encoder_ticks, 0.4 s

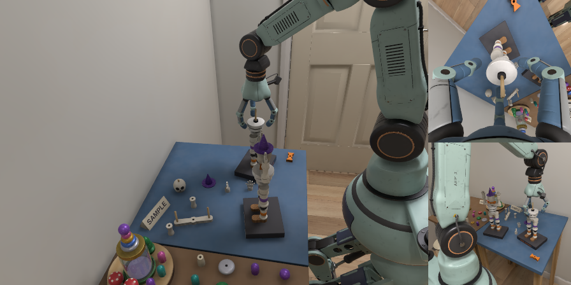R joints 20 0 117 5 53 -129, 349 -121 1006, 1 1 -100, -28 96 0, 72, tips 0 -44 146, 39 22 146, -38 22 147. Torso joints 225. Base. Camera 241 736 1549, 23 -78 -59, -97 -23 -8
2273,2052,3376,2105,2655,585,72,0,-44,146,39,22,146,-38,22,147,225,0,0,2048

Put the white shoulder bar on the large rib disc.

2275,2036,3358,2104,2688,586,72,0,-44,146,39,22,146,-39,22,147,225,0,0,2048
